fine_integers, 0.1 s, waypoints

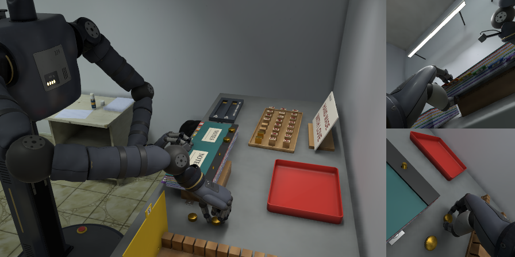R 665 -121 798, -1 0 -100, 96 28 0, 10, tips 16 29 124, 16 63 126, 7 45 62, -10 43 55, -22 42 51. L 501 114 848, 99 2 -17, -17 -1 -99, 34, tips 15 -21 124, 24 -71 125, 6 -71 125, -11 -43 55, -22 -42 51. Base. Camera 846 -816 1433, -29 84 -45, 95 32 -2
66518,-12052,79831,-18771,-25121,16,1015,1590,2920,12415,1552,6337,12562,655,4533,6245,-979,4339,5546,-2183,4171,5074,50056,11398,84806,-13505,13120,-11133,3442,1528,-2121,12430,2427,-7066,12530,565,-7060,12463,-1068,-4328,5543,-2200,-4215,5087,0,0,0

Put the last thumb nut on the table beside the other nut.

66528,-11977,79766,-18763,-25138,9,1364,1590,2637,12431,1521,6600,12584,654,4496,6268,-993,4283,5564,-2146,4171,5074,50056,11422,84920,-13660,13275,-11014,1990,2035,-6772,10281,2113,-4972,11836,554,-5157,11754,-1003,-4370,5486,-2150,-4215,5091,-2,4,-3
